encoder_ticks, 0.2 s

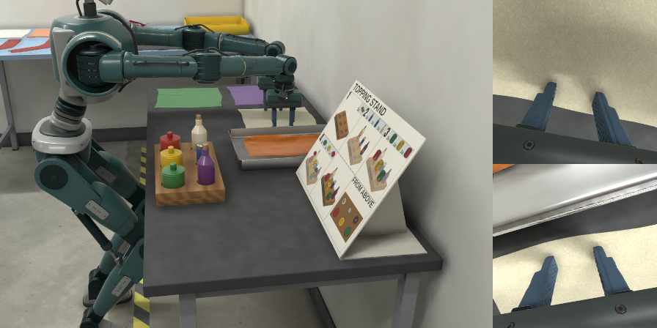R joints 89 7 -101 40 -82 82 -55, 623 -106 813, 0 1 -100, -100 6 0, 45. L joints 86 1 -93 27 91 -86 -66, 633 97 814, -1 0 -100, -100 5 1, 45. Torso joints 294. Base. Camera 221 -1770 1448, 15 90 -41, 99 -16 1
3060,2131,899,2500,1119,2979,1426,45,3027,2057,992,2360,3084,1072,1296,45,294,0,0,2048

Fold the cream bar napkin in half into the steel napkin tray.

3055,2127,898,2492,1118,2976,1421,45,3021,2049,992,2342,3083,1075,1287,45,294,0,0,2048
